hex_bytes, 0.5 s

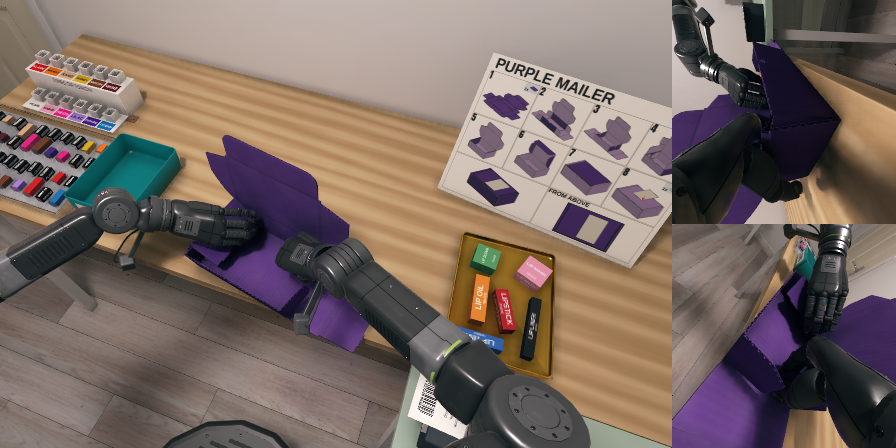R -51 735 386, 12 96 25, -86 -2 51, 0, tips 17 44 121, 19 57 125, 4 53 123, -12 53 122, -27 55 109. L -198 715 487, 41 64 65, -86 4 51, 67, tips 14 -6 124, 21 -88 126, 4 -89 125, -12 -87 122, -28 -90 109. Base. Camera 754, 1 83 56, 100 -2 0

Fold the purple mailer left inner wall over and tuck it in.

800800800800800800FFF8008008008008008008008008008008008008008008007B878370B853B024C530880B84480780679D8008037B58117FF7AF8018057BB7EA802803803
